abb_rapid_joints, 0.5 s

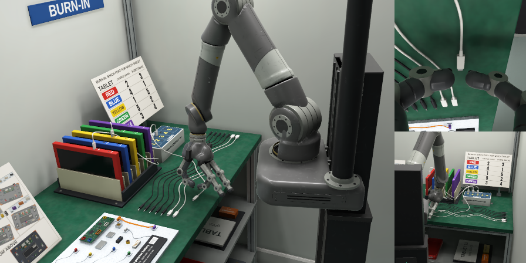R joints 37 31 7 134 20 25 140, 398 -120 43, 5 24 -97, -93 37 5, 12, tips 0 -19 158, 30 125 157, 0 16 160, -30 125 157. Torso joints 784. Base. Camera 108 1139 854, 19 -89 -41, -98 -19 -6
MoveAbsJ [36.7,31.5,7.3,133.7,20.2,25.4,139.9], vmax, fine, tool0;
g_MoveTo 12.0;
Set_thumb [0.0,-18.9,158.1];
Set_index [30.3,124.7,156.7];
Set_middle [0.0,16.4,160.3];
Set_ring [-30.3,124.9,156.7];
Set_torso [784.2];
Set_base [0.0,0.0,0.0];

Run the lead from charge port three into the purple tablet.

MoveAbsJ [38.8,37.2,8.4,132.5,22.5,20.6,137.0], vmax, fine, tool0;
g_MoveTo 11.0;
Set_middle [0.0,15.9,160.3];
Set_ring [-30.3,124.9,156.5];
Set_base [0.2,0.0,0.0];
